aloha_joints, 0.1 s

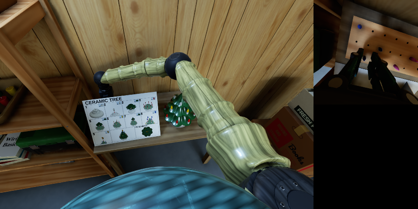R joints 85 10 68 67 95 67 -114, 858 73 80, 0 0 -100, -16 -99 0, 24. Torso joints 741. Base. Head -19 49. Camera 124 -25 846, 62 -21 -76, -32 -95 0
[1.489, 0.177, 1.191, 1.171, 1.657, 1.175, -1.992, 0.21, 0.741, 0.000, 0.000, 0.000, -0.328, 0.861]

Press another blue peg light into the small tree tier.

[1.489, 0.177, 1.191, 1.170, 1.657, 1.175, -1.992, 0.21, 0.741, 0.000, 0.000, 0.000, -0.325, 0.860]
